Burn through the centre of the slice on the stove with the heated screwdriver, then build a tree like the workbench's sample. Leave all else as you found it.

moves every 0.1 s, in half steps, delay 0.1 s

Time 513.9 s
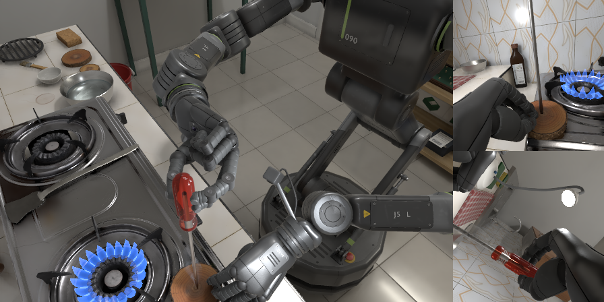C546 R487584315465503407593500465017t515531624i523563625m506563625r490543556l478541551e497598441 L494645314435576500545538581000t514458623i522449625m504450625r487449622l472447609e615619338

hold
hold
hold
hold
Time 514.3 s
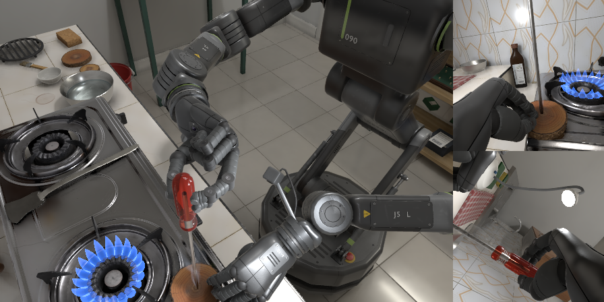C546 R487584315465503407593500465017t515531624i523563625m506563625r490543556l478541551e497598441 L494645314435576500545538581000t514458623i522449625m504450625r487449622l472447609e615619338

hold
hold
hold
hold
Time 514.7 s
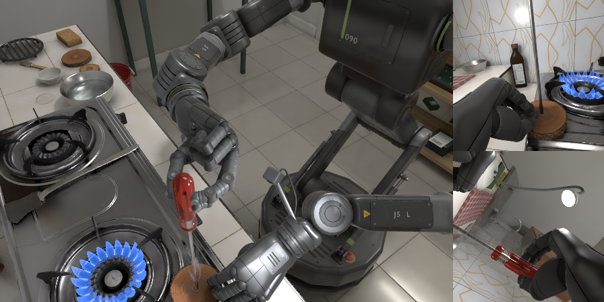C546 R487584315465503407593500465017t515531624i523563625m506563625r490543556l478541551e497598441 L494645314435576500545538581000t514458623i522449625m504450625r487449622l472447609e615619338

hold
R498504502 Li500502500
R498498502
R498492502 Lt500499499
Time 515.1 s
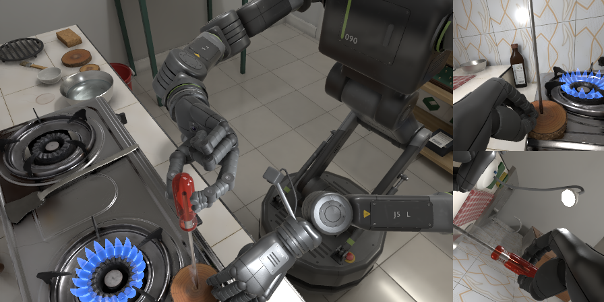C546 R487584315465503407593500465017t515531624i523563625m506563625r490543556l478541551e497597441 L494645314435576500545538581000t514457623i522448626m504450625r487449622l472447609e615619338

R496486504
R482476508500504500500
R462470512500508500500t501524491i499486495 Lt500498500i499502499
R440476515500516498500
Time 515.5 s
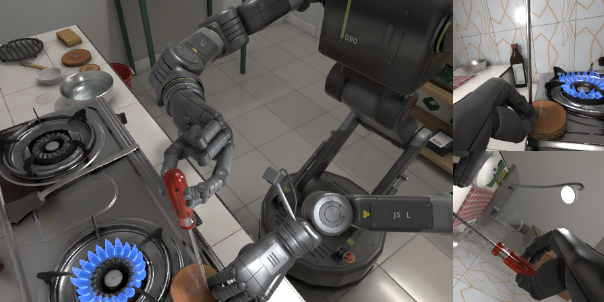C546 R484581315463504407593500463017t518531624i524564626m506563625r490543556l478541551e496595441 L494645314435576500545537581000t514458623i522449626m504450625r487450622l472447609e615619338

R426486517500524498500
R418494517500530500500
R420498517500530500500
R436512515500524498500
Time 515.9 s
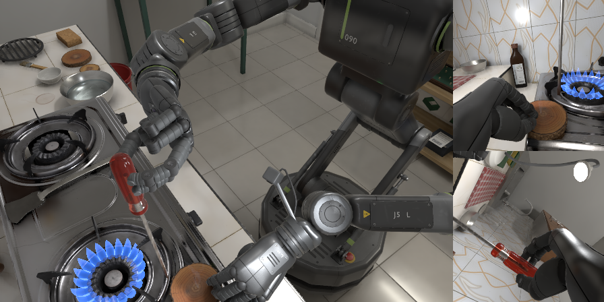C546 R467579318447504415585500447017t518531624i525563625m506563625r490543556l478541551e494591443 L494645314435576500545538581000t514458623i522449626m504450625r487450622l472447609e616619338

R454520512500516500500
R472528508
R486526506498502500500t500524491i497487496
R494516504
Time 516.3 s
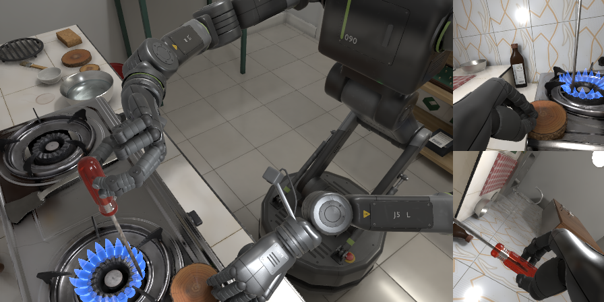C546 R458584320439504421579500439017t518531624i525563625m506563625r490543556l478541551e493592445 L494645314435576500545538581000t514458623i522449626m504450625r487450622l472447609e616619338

hold
hold
hold
R502494504504500506500
